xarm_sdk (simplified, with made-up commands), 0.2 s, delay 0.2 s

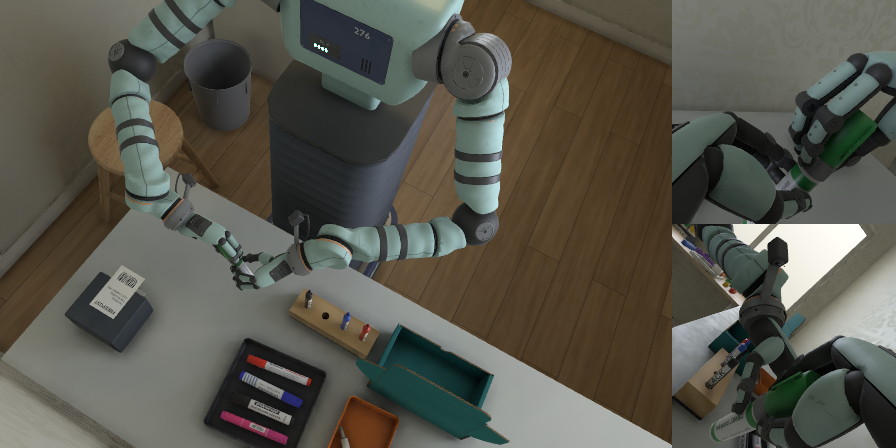R 472 -17 170, 2 49 -87, 6 87 49, 17, tips 11 23 104, 18 54 105, 3 51 105. L 473 2 144, -1 -84 -54, -100 1 0, 15, tips 12 -24 105, 18 -51 106, 2 -52 105. Base. Camera 803 296 1181, -44 -15 -89, -48 87 9
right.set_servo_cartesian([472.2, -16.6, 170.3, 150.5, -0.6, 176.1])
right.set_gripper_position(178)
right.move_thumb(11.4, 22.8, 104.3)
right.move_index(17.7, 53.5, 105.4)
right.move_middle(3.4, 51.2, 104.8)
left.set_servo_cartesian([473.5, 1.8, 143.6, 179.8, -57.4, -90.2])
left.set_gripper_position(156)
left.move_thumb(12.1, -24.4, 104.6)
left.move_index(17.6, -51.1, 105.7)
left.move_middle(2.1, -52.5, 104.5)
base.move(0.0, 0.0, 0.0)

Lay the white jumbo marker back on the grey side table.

right.set_servo_cartesian([472.2, -16.9, 170.6, 150.4, -1.0, 175.6])
right.set_gripper_position(23)
right.move_thumb(16.5, 40.6, 99.3)
right.move_index(16.7, 41.6, 101.5)
right.move_middle(3.3, 46.3, 103.0)
left.set_servo_cartesian([473.6, 1.7, 143.5, 179.9, -57.5, -90.2])
left.set_gripper_position(2)
left.move_thumb(18.3, -62.1, 84.7)
left.move_index(15.6, -23.8, 90.1)
left.move_middle(3.2, -42.3, 100.1)
